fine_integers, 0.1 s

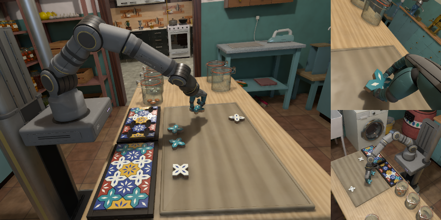R 593 38 845, -9 18 -98, 88 48 1, 16, tips 13 19 105, 13 58 106, 6 38 54. Base. Camera 491 -727 1223, -4 90 -44, 100 1 -8
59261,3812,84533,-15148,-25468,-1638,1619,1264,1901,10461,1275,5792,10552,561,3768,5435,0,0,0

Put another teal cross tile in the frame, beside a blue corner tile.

53338,6454,84591,-14085,-26038,-1527,72,1359,3028,10211,1435,4643,10292,562,3805,5310,1,13,0
